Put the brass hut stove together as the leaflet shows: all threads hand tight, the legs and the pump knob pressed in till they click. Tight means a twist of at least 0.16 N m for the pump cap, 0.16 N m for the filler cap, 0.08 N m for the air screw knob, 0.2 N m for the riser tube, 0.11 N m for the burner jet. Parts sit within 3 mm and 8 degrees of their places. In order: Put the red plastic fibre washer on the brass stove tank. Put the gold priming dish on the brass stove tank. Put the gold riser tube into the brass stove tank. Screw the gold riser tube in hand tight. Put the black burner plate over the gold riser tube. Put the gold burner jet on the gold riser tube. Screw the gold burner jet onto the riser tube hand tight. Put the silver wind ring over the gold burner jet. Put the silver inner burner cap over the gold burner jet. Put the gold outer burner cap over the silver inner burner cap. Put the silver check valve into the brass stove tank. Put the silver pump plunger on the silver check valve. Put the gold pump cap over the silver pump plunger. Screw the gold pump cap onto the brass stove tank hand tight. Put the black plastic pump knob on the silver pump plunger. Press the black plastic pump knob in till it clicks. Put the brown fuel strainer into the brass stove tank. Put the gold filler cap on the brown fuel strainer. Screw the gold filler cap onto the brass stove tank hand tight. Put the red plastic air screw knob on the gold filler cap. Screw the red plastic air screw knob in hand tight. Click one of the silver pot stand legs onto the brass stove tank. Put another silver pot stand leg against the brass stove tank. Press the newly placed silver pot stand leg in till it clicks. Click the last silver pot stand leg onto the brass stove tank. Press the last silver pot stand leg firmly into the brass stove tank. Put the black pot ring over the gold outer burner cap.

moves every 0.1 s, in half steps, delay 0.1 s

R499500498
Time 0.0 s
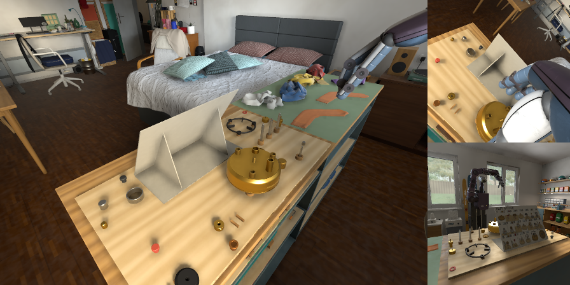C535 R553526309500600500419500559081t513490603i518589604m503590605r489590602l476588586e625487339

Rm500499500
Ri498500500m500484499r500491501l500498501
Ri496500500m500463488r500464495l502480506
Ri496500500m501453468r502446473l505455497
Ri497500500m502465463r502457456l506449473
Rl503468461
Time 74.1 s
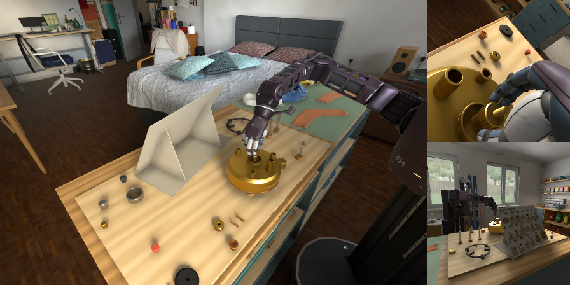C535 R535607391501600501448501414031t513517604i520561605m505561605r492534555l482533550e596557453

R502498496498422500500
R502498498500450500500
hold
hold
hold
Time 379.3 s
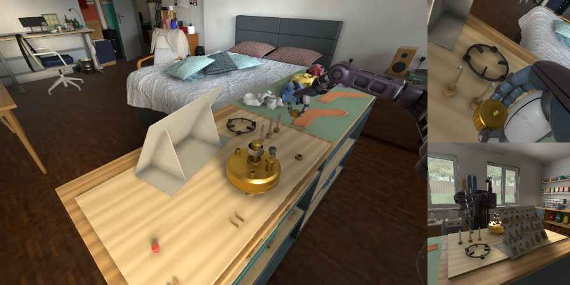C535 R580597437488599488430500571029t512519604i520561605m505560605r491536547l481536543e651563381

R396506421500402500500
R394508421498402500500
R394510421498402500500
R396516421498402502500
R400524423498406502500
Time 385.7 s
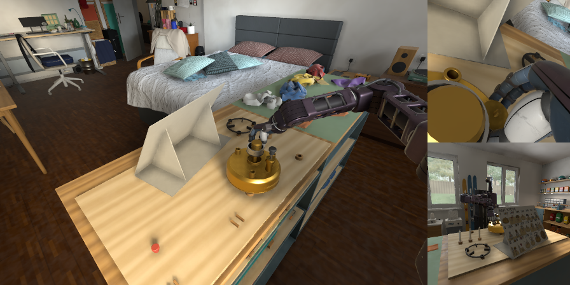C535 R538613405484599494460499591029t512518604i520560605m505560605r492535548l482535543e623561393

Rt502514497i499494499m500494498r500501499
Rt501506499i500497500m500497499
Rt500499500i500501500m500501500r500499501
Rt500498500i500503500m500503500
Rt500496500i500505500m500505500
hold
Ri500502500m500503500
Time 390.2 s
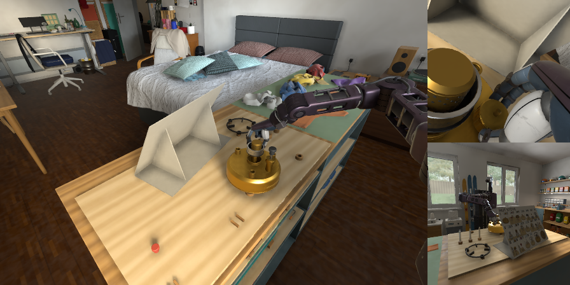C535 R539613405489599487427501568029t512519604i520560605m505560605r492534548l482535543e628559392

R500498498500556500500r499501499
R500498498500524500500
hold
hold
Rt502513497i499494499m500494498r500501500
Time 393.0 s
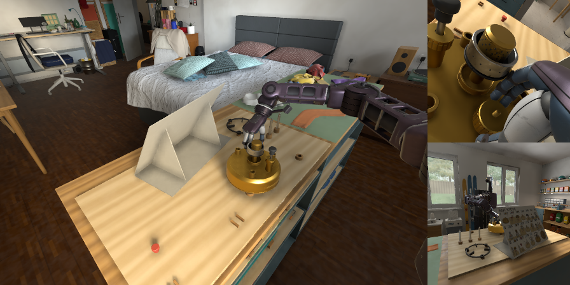C535 R538613405510598485419500442040t512512605i520565605m505566605r492533556l482533550e608564395

R502498498
Rt501505500i499495500m500495500
hold
Rt500505500i500495500m500495500
Rt500505500i500496500m500496500
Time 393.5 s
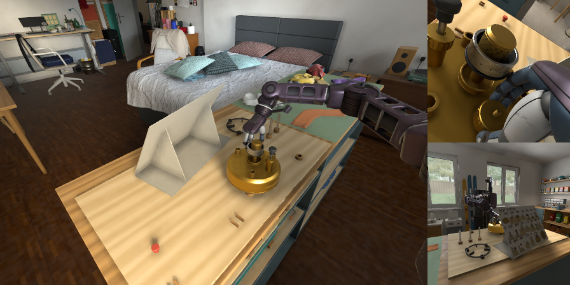C535 R538613405510598486419500442032t513516605i520561605m505561605r492533556l482533550e608564395

Rt500504499i500499500m500498499
Rt501509498i499496499m500496498r500500498l500500499
Rt501515497i499494499m500494498l500500498
Rr500500497
R500498498500504500500t501515497i499492499m500492498l501500498
R500498498500526500500i499492498r500500498l501500498
R502500500502552500500r500500498
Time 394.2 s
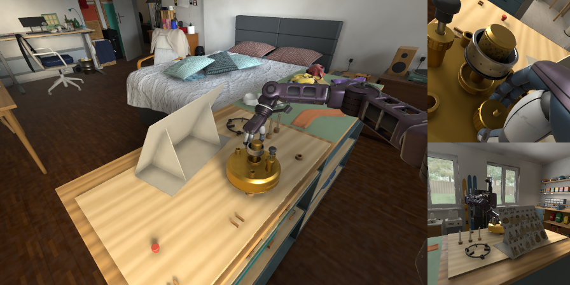C535 R538613405510598485417500445029t513518604i520560605m505560605r492533553l482533547e608564395

R504500500502580500500r500500498l500500498
R504500500500598500500
R504498500500596502500r500500498l500500498
R504498500500588502500e547488491
R502500498500584500500
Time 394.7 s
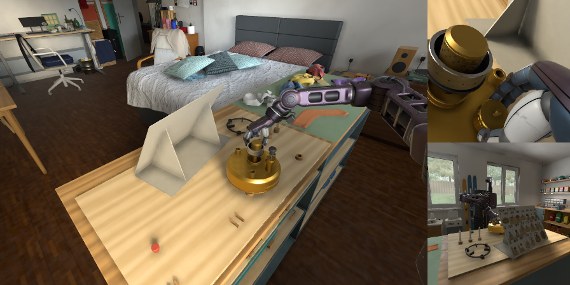C535 R538613405498599483401501517029t513518604i520560605m505560605r492533550l482533545e624560393

R502500498500584500500r500501498l500501499
R502500498500586500500
R502500498500586502500
R502498498500582502500
R500498498500566502500
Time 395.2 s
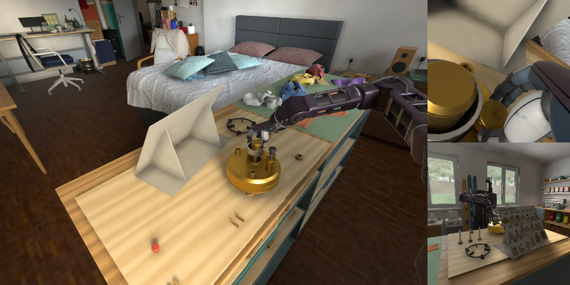C535 R539613405486599490441500581029t513518604i520560605m505560605r492534548l482534543e627559392

R500498498502532500500
hold
R500498500500500500500
hold
hold
Rt501508498i500497499m500496499
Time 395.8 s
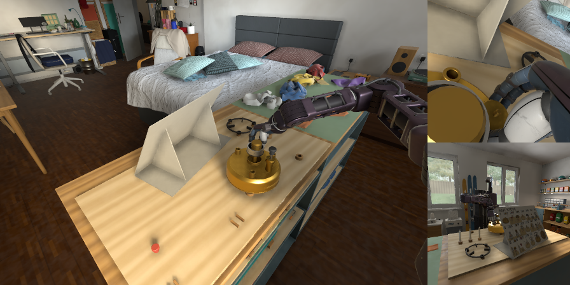C535 R538613405484599493460500592030t513517605i520560605m505560605r492534548l482534543e622561393

Rt500501500i500501500m500499500
Rt500498500i500502500m500502500
Rt500496500i500504500m500505500
R500500498i500504500
Ri500502500
Ri500501500m500502500r500500502l500500501
Ri500501500m500501500r500500505l500499503
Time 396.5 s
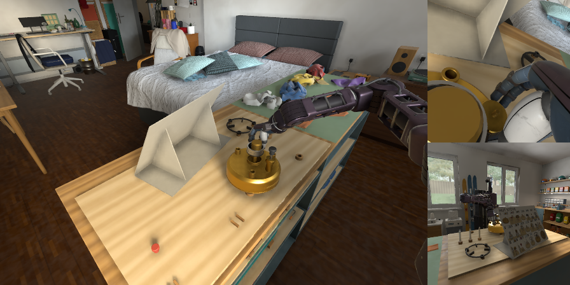C535 R539613405484599493460500592039t513513605i520564605m505565605r492534548l482534543e623561393

R500498498500488500500
R500498498500466500500r500500502l500499505
R500500498500442500500r500500502
R500500498500424498500
R498500500500416500500r500500502
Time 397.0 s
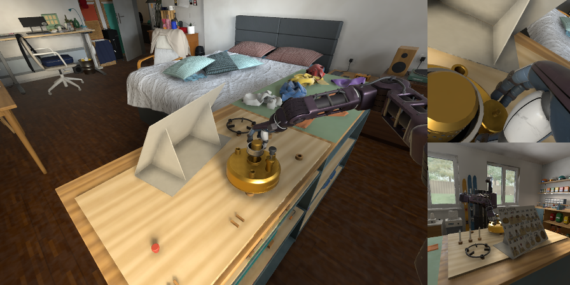C535 R539614405487599490440500580040t513513605i520565605m505566605r492534553l482533549e626559392

R496498502500416502500r500500502
R496498500500416502500
R496498500500414500500
R496498498500410500500
R496498496500404500500
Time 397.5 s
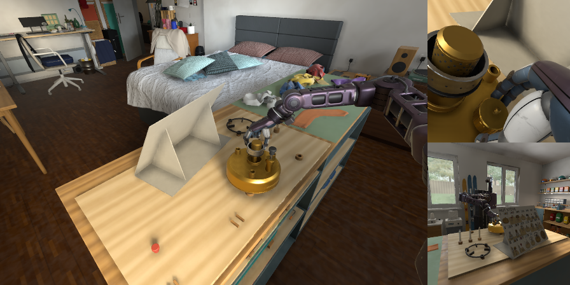C535 R539614406498599483401501515040t513513605i520565605m505566605r492534555l482533550e625559392

R494498496498408500500
R496498496498414500500
R498498494500444500500
R500500496502476500500
hold
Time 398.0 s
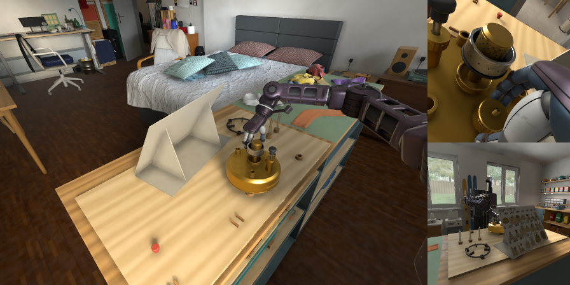C535 R538613405510598485417500444040t513513605i520565605m505566605r492534555l482533550e609566394

R502498498
Rt500504500i500497500m500496500
Rt500505500i500495500m500495500
Rt500505500m500495500
Rt500505500i500498500m500495500
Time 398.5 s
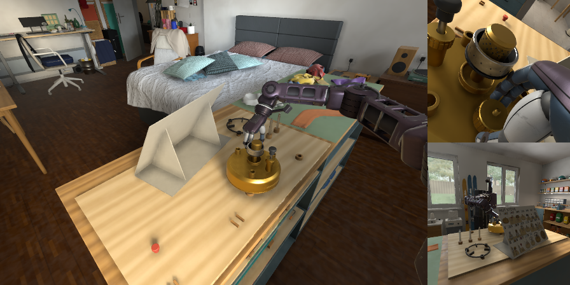C535 R538613405510598486419500442037t513514605i520564605m505564605r492534555l482533550e608566394

Rt500501500i499500500m500499500
Rt500506499i499497500m500497499r500500499
Rt501512497i499494499m500494498r500500497l501500498
Rt501514496i500492498m500492497
R502500498500502500500t501513497
R502500498500520500500t501514497i499492499m499491498r500500498l501500498
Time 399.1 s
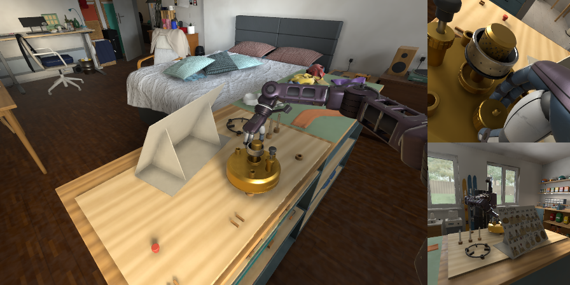C535 R538613405510598486418500442029t513519604i520561605m506560605r492534553l482533548e608566394

R502498498500542500500r500500498
R504498498500570500500r500500498l500500498
R504500500500594500500m500492498r500500498l500500498
R504500500500600500500
R504500498500592502500r500500498l500501498
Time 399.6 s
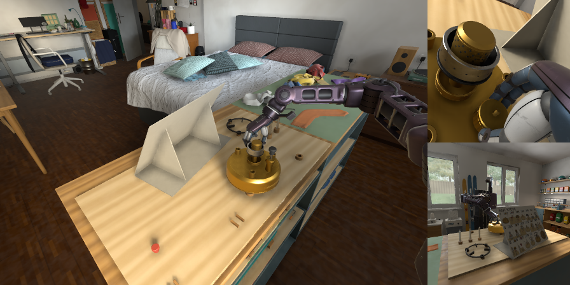C535 R538613405502598483400501496029t512519604i520561605m505560606r492534550l483533545e620561393

R504500498500586502500e537486491
R504500496500582500500
R502500496500584498500t502514497i499492498m500492497r499501499l500501499
R502500496502584500500
R500500496502584500500
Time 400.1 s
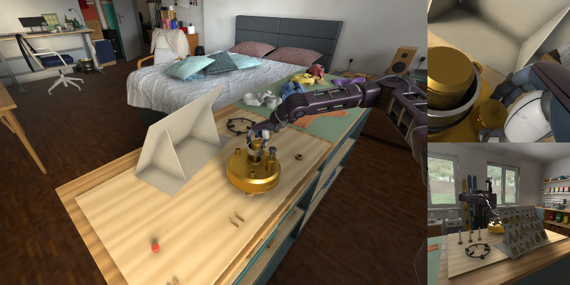C535 R539614405489598487426501567029t512519604i520561605m505560605r492534548l482534543e628558392

R500498498502574500500
R500498498500544500500r500501499l500501500
hold
hold
Rt502514497i499494499m499494498r500501500
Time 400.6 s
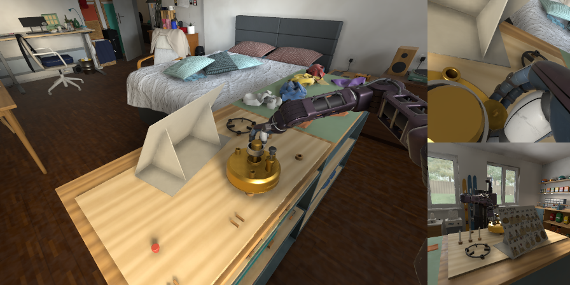C535 R539614405484599493460500592029t512518604i520560605m506559605r492535547l482535543e623561393

Rt501506499i500497499m500497499
Rt500499500i500501500m500501500r500499500
Rt500497500i500503500m500503500r500499500
Rt500496500i500505500m500505500
hold
Rt500497500i500501500r500500501l500499501
Ri499500500r500499503l500500502
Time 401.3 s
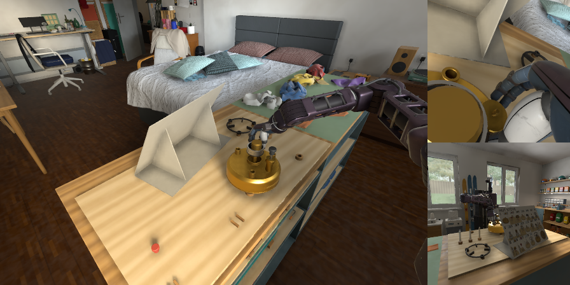C535 R539613405484599493460500592039t512514605i520565605m505565605r492535547l482535543e623561393

Rt500499500i499500500m500501500l500499503
R500500498500484500500i500501500r500499506l501498505
R498500498500460500500
R500500500500436500500l500500502
R500500500500422500500l500500502
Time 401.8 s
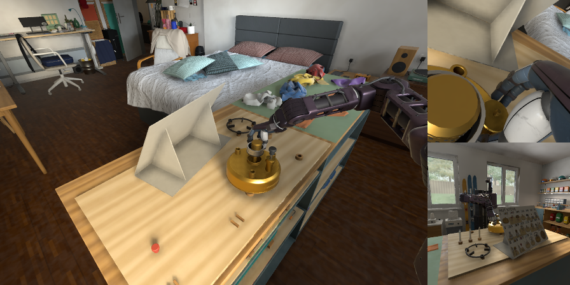C535 R538614405486599491448501585040t512513605i520566605m505566605r492533553l482533548e625560392

R500498500500414500500r500500501
R496498500500414502500
R496496502500416502500
R496498500500416502500
R496498498500408500500
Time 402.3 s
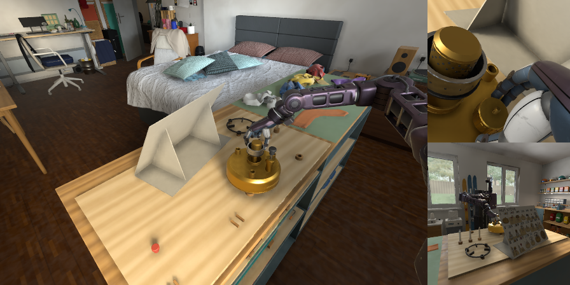C535 R539614406497599483402501520041t512512605i520566605m505566605r492533555l482533550e627558392

R496500496500404500500
R494498494500406502500e425528511
R496498494500420500500
R498498496500450500500
hold
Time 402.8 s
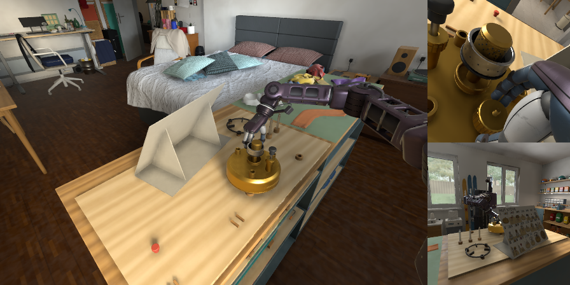C535 R538613405509598485416500445041t512512605i520566605m505566605r492533555l482533550e611565394

hold
hold
Rt501505500i500495500m500495500
hold
Rt500505500m500495500
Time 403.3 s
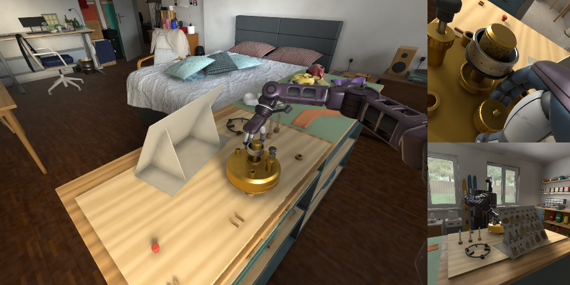C535 R538613405510598485418500443036t512515605i520563605m505563605r492533555l482533550e608566394

Rt500505500i500501500m500500499
Rt500501500i499500500m500499500
Rt500506499i500497500m500496499r500501499l500500499
Rt501511497i500493499m500492498r500500498l500500498
Rt501514497i500492499m500491498r500500497l501500498
R500498498500502500500t501513497l501500498
R502498498500522500500t501514497i499492499m500491498r500500498l501500498
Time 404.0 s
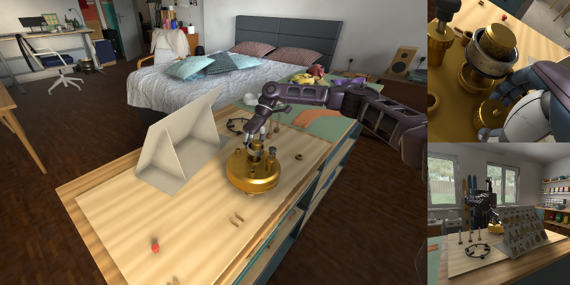C535 R538614405510598486418500443029t513519604i520561605m505561605r492534553l482533548e608566394

R502500498502548500500r500500498l500500498
R504500498502578500500r500500498l500500498
R504500500500598500500
R504500498500598500500r500500498l500500498e565474489
R504500498500588502500
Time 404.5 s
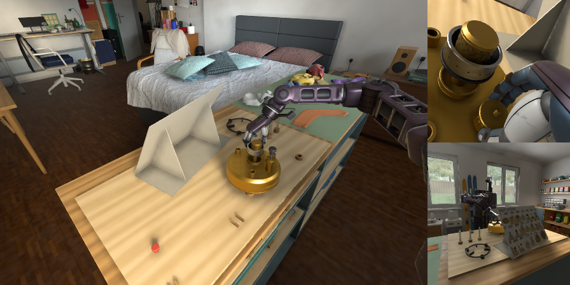C535 R538614405502599483400501491029t512519604i521561606m506560605r492533550l482533546e621561393

R504500498500584500500
R502500496500582500500t502514496r500501499l500501499
R502500496500586500500
R502500496500586502500
R502500498502584500500
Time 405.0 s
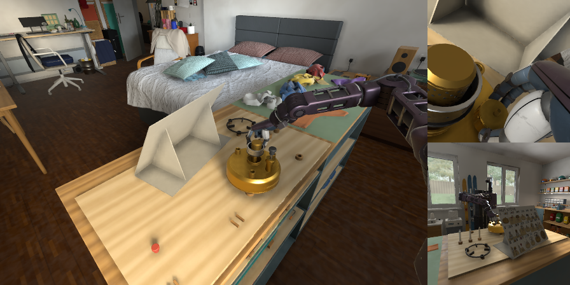C535 R539614405489598486423501564029t512519604i521561606m506561605r492534548l482534544e628557392

R500498498502568500500t503514497i498493498r499501499l500501499
R500498498500534500500
hold
hold
Rt501513497i499495499m499495498r500501500
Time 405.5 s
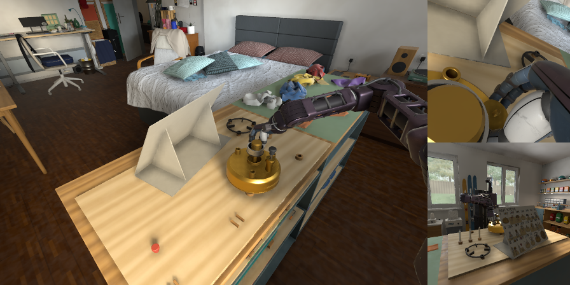C535 R539614405484598493460500592029t513518604i520560605m506560605r491535547l482535543e623561393

Rt500505499i500498499m500498499
Rt500499500i500501500m500501500r500499500
Rt500497500i500503500m501503500r500499500
Rt500495500i500505500m500505500
Ri500504500m500504500
Rt500498500i500502500m500503500r500500501l500500501
Rr500498502l500499503
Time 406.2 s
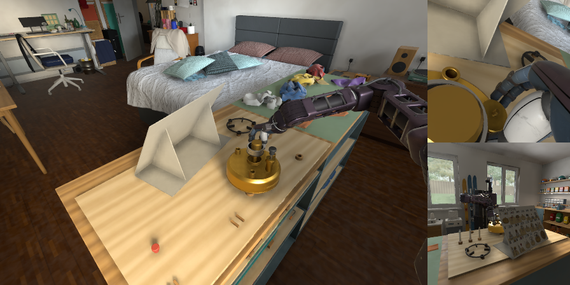C535 R539613405484599493460500592037t513514604i520564605m506564605r491535547l482535543e623561393

R498500498500498500500r500499505l501497504
R498500498500480500500t499500500l500499503
R500500498500456500500r500500503
R500500500500434500500r500500502l500500501
R500500500500422500500r500500502l501500501
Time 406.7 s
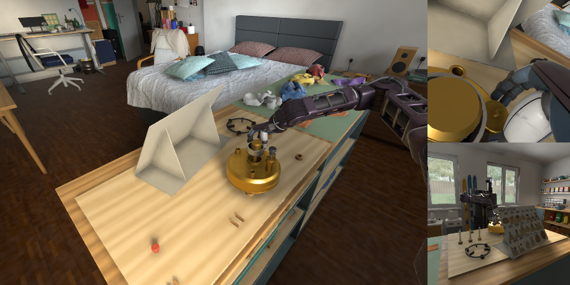C535 R539614405486599490446500584040t513513604i520565605m506566605r491533552l481533547e625559392

R498498500500418500500l501500501
R498498500500418500500r500500502l500500501
R496496502500418502500l500500501
R496498500500414502500r500501501l500500501
R496498496500406500500l500500501
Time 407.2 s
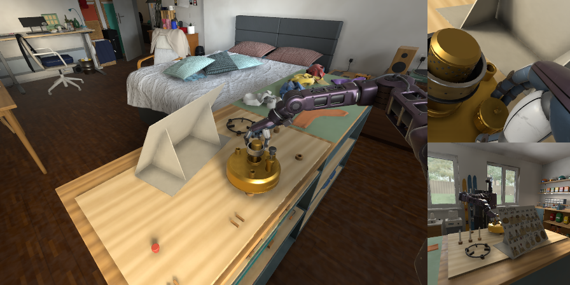C535 R539614405497599483404501527040t512513604i520565605m506566605r492533555l482533548e627558392

R496498496500402500500
R494498496500408502500
R496500494500422500500l501500501
R498498494500452500500
hold
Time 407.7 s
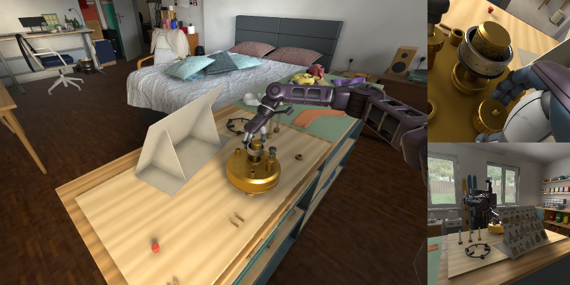C535 R538614406508598485411500454040t512513604i520565605m506566605r492534555l482533549e610567394

hold
R502500498
hold
hold
R500502498
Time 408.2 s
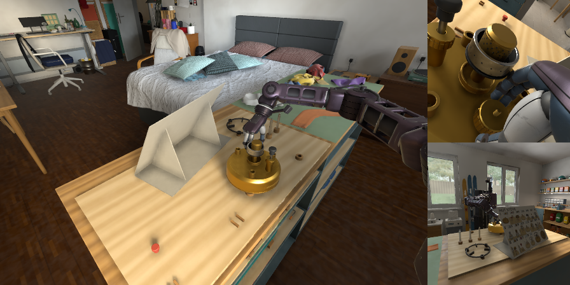C535 R538614405510598486418500442040t512513604i520565605m506566605r492534555l482533550e608568394

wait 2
Rt500501500i500499500m500499500
Rt500505500i500495500m500495500
hold
Rt500505500i500495500m500495500
Rt500504500i500501500m500495500
